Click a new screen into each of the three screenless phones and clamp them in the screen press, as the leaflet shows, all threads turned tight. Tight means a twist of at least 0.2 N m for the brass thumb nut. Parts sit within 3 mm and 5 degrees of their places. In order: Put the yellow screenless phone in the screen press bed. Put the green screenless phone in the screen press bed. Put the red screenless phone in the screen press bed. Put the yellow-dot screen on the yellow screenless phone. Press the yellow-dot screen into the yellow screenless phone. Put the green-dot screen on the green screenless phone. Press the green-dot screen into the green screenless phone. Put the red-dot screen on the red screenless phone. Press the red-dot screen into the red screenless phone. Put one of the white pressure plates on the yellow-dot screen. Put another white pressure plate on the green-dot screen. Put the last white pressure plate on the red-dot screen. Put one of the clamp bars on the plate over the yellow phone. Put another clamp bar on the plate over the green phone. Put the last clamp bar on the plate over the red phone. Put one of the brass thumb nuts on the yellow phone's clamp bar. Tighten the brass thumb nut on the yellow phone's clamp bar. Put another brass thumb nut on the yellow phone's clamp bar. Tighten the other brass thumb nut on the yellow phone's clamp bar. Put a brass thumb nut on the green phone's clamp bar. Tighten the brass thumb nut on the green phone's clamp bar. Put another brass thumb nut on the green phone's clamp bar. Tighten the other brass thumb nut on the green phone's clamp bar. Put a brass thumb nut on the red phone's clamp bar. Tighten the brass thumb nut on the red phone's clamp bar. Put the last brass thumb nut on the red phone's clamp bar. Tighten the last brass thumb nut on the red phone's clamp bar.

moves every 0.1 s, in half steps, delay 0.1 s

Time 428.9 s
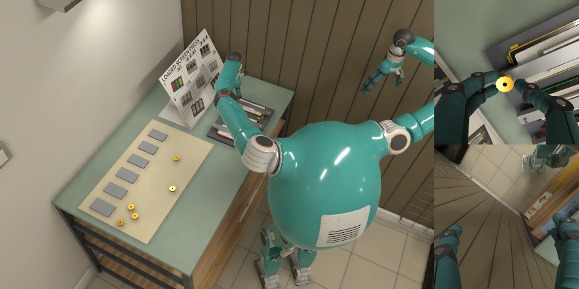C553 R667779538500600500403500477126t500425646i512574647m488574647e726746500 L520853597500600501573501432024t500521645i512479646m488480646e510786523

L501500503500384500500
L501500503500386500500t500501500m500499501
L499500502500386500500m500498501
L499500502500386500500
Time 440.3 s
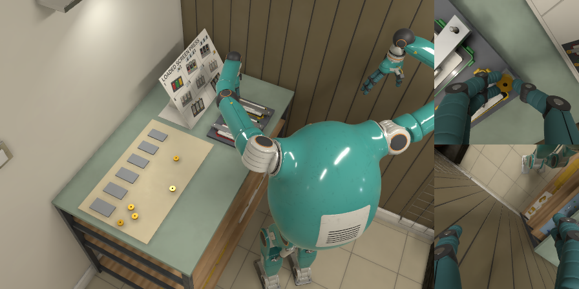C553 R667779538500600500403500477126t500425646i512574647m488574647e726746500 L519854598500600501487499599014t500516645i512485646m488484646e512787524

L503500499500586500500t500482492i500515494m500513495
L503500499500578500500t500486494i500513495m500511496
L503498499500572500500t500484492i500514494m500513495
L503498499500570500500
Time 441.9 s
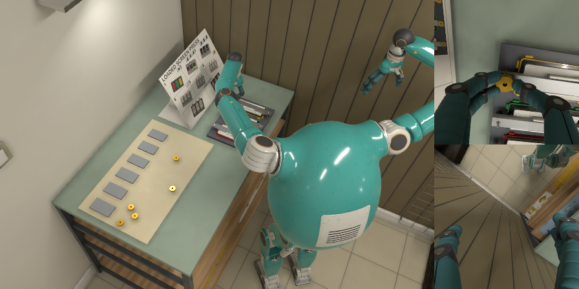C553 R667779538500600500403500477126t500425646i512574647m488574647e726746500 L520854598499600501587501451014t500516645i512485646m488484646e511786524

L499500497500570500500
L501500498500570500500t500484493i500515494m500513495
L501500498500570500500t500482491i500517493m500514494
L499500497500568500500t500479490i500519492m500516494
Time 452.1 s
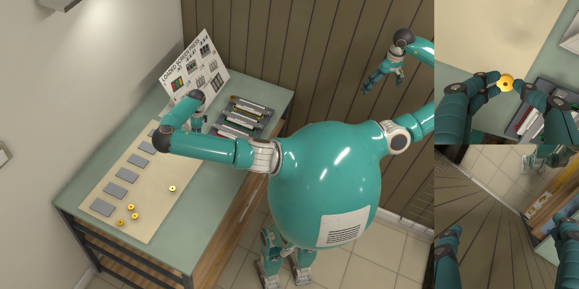C553 R667779538500600500403500477126t500425646i512574647m488574647e726746499 L485844529500600499499501600016t500517645i512483647m488485647e459768462

L592496559500428500500
L592496559500428500500i500507497
L592498558500428500500
L594498558500428500500
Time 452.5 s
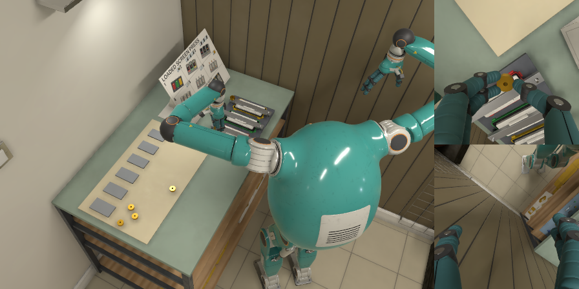C553 R667779538500600500403500477126t500425646i512574647m488574647e726746499 L506843542500600499448501585016t500517645i512484646m488485646e464776481

L592498559499430502500
L593498560500428500500e558516588
L594498558502428501500
L594498558502428501500
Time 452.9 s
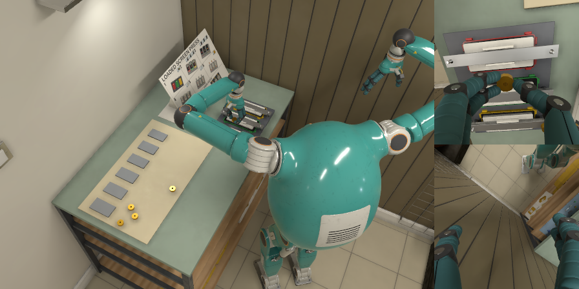C553 R667779538500600500403500477126t500425646i512574647m488574647e726746499 L526843556500600499412501547016t500517645i512484646m488485646e477781501

L592498558500430500500
L592500558500430500500
L589502554502434501500
L582504550502442501500
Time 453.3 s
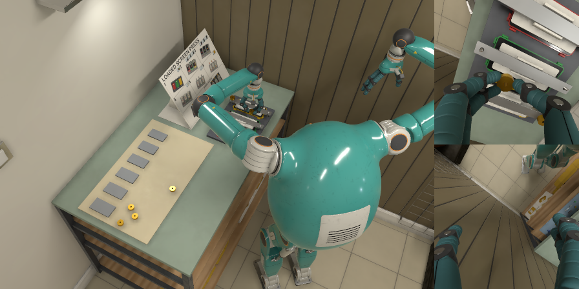C553 R667779538500600500403500477126t500425646i512574647m488574647e726746499 L546843568500600499400500497016t500517645i512484646m488485646e494784515

L575506547502452501500
L561510538500464500500
L547510529501474498500
L529508519503482499500t500493497i500506498m500505498
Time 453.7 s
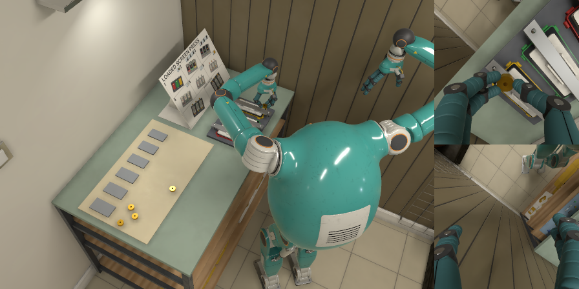C553 R668779538500600500403500477126t500425646i512574647m488574647e726746499 L560845577500600499405500468016t500517645i512484646m488485646e509785523

L514502509t500495499i500505499m500504499
hold
Lt500494498
hold
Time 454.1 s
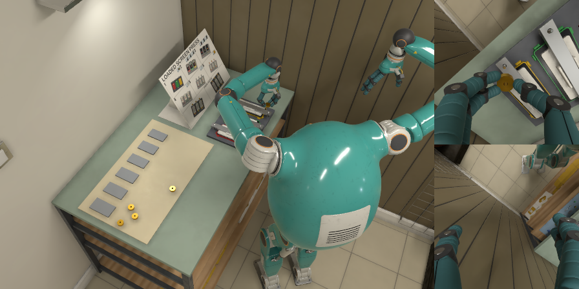C553 R667779538500600500403500477126t500425646i512574647m488574647e726746499 L561845578500600500406500465017t500518646i512484647m488485647e510785524

L502506494500496500500
L509516486502486501500
L512522485502486501500
L507522492
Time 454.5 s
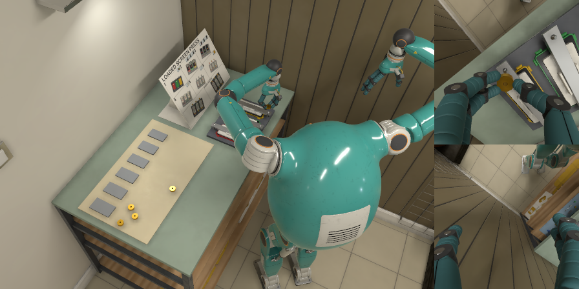C553 R667779538500600500403500477126t500425646i512574647m488574647e726746499 L563848576500600501409500458016t500517645i512483647m488484647e510787523

L501520496500498500500
L500518500
L500514500
L500512500
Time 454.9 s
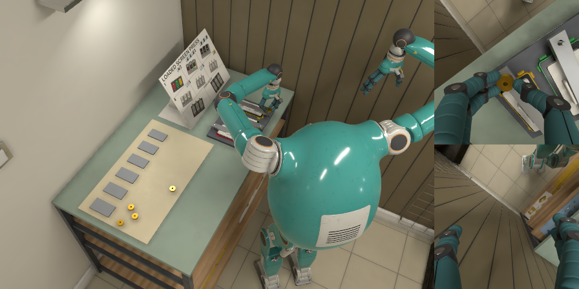C553 R667779538500600500403500477126t500425646i512574647m488574647e726746499 L563852576500600501410500457016t500517645i512483647m488484647e510789523

L500510500
hold
hold
L500502500500516500500t500490496i500509497m500508497
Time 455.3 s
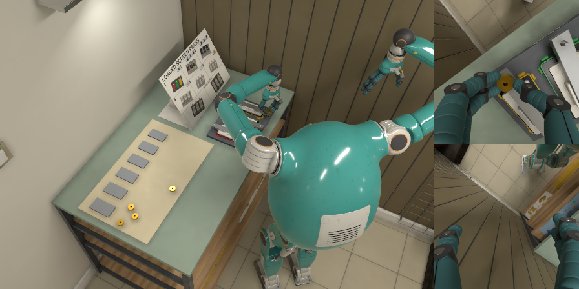C553 R668779538500600500403500477126t500425646i512574647m488574647e726746499 L563853576500600501409500457016t500517645i512483647m488485647e510790523

L500502500500536500500t500485494i500513495m500512495
L500502500500562500500
L500502500500584500500t500485494
L500502500499598502500
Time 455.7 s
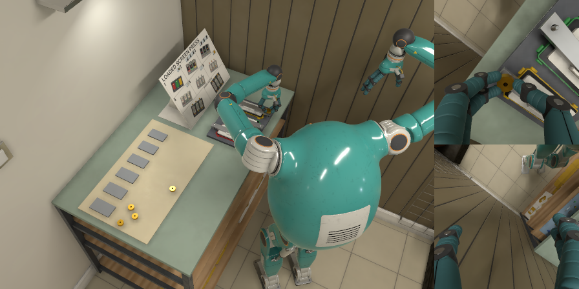C553 R667779538500600500403500477126t500425646i512574647m488574647e726746499 L563853576500600501400500499015t500517645i512485646m488485646e510789523

L500500500499608502500
L500502500500610500500
L500502500500612500500
L500500500500612500500
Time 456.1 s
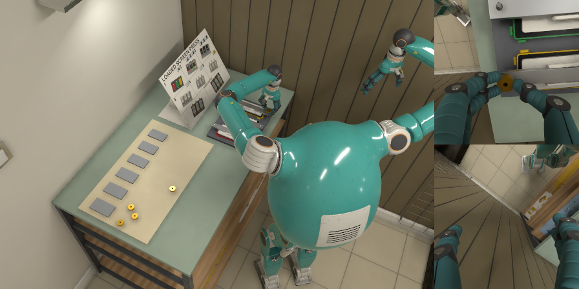C553 R668779538500600500403500477126t500425646i512574647m488574647e726746499 L563853576500600501432499573015t500517645i512485646m488485646e511787523

L500502500500610500500
L500502500500612500500
L500502500501612503500
L501502498501612503500
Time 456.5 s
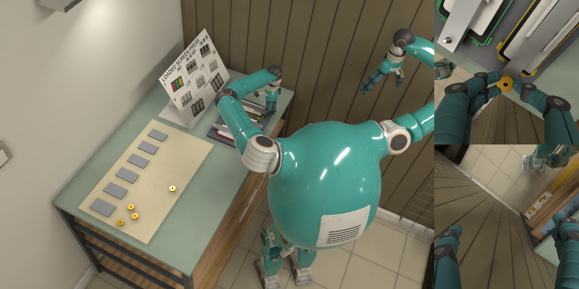C553 R668779538500600500403500477126t500425646i512574647m488574647e726746499 L564853576500600501508499600015t500517645i512485646m488486646e511785524

L501502498500612500500
L500502500498612499500
L501502498500612500500
L499502497500612500500
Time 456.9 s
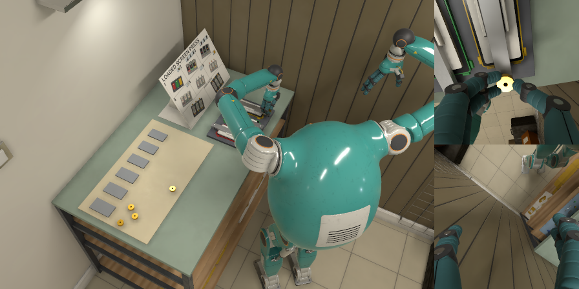C553 R668779538500600500403500477126t500425646i512574647m488574647e726746499 L564853576500600501580499561015t500517645i512485646m488486646e511784524

L499502497500612500500
L499502497500610500500
L499502497500612500500
L499502497500612500500
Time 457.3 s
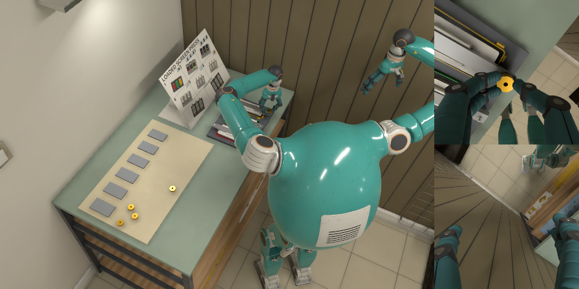C553 R668779538500600500403500477126t500425646i512574647m488574647e726746499 L564853576500600501598500481015t500517645i512485646m488486646e511783524

L498502499500610500500
L498502499500612500500
L498502499502612501500
L498502499502612501500
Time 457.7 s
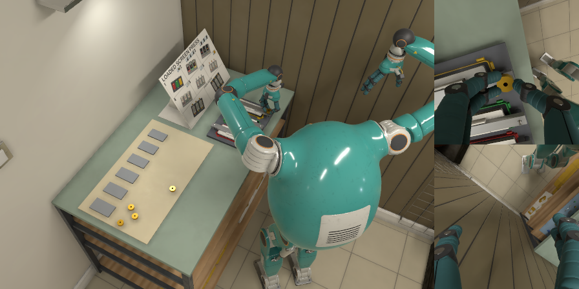C553 R668779538500600500403500477126t500425646i512574647m488574647e726746499 L564853576500600501552501414015t500517645i512485646m488486646e510782524

L498502499499612502500
L498502499499612502500
L498502499500608500500
L498502499500594500500
